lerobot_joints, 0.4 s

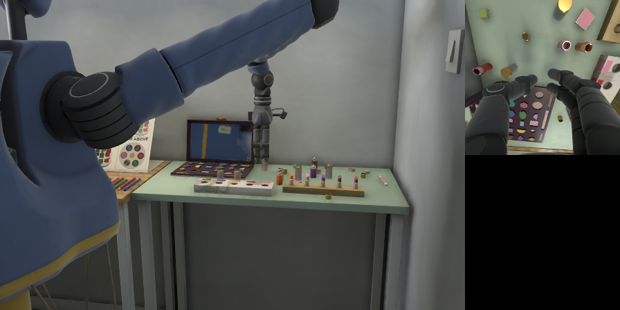R joints 121 35 -125 101 -70 21 -51, 790 -243 81, 0 0 -100, -92 -39 0, 17, tips 0 -21 177, 15 19 178, -15 19 178. Torso joints 486. Base. Camera -600 -965 459, 83 51 -24, 52 -86 -1
{"j1.pos": 121.3, "j2.pos": 35.1, "j3.pos": -124.9, "j4.pos": 101.1, "j5.pos": -69.9, "j6.pos": 21.3, "j7.pos": -51.2, "grip.pos": 11, "thumb_x.pos": 0.0, "thumb_y.pos": -20.9, "thumb_z.pos": 176.7, "index_x.pos": 15.2, "index_y.pos": 19.0, "index_z.pos": 178.0, "middle_x.pos": -15.2, "middle_y.pos": 19.2, "middle_z.pos": 178.3, "t1.pos": 485.9, "forward.pos": 0.0, "left.pos": 0.0, "turn_left.pos": 0.0}

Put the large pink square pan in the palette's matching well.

{"j1.pos": 125.7, "j2.pos": 40.6, "j3.pos": -131.5, "j4.pos": 103.2, "j5.pos": -67.9, "j6.pos": 21.8, "j7.pos": -89.0, "grip.pos": 11, "thumb_x.pos": 0.0, "thumb_y.pos": -21.0, "thumb_z.pos": 176.7, "index_x.pos": 15.2, "index_y.pos": 18.8, "index_z.pos": 177.9, "middle_x.pos": -15.2, "middle_y.pos": 19.3, "middle_z.pos": 178.3, "t1.pos": 486.8, "forward.pos": 0.0, "left.pos": 0.0, "turn_left.pos": 0.0}
